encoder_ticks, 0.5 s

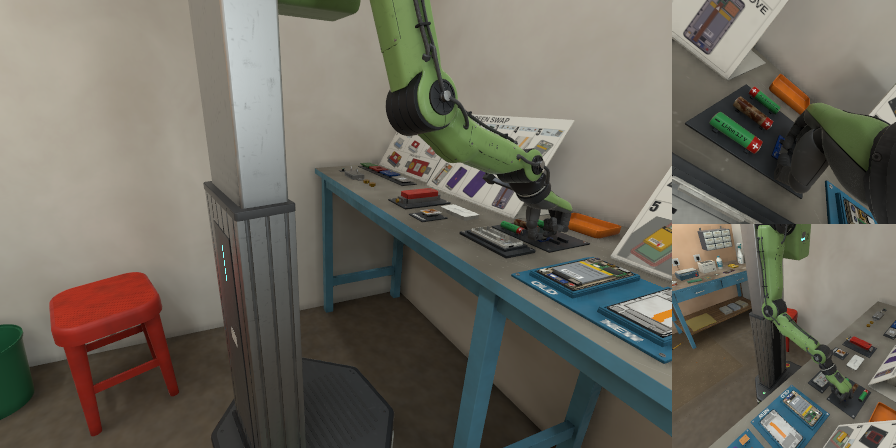R joints 3 13 66 -29 13, 498 -297 6, 9 -9 -99, 98 -17 10, 1, tips 17 34 106, 18 58 108, 7 44 68, -10 40 60. Torso joints 917. Base. Camera -298 -671 319, 48 80 -35, 86 -52 0
2088,2194,2804,1723,2194,1,17,34,106,18,58,108,7,44,68,-10,40,60,917,0,0,2048

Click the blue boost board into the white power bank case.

2075,2198,2848,1691,2195,0,19,44,101,20,49,104,7,44,64,-10,41,57,917,0,0,2048
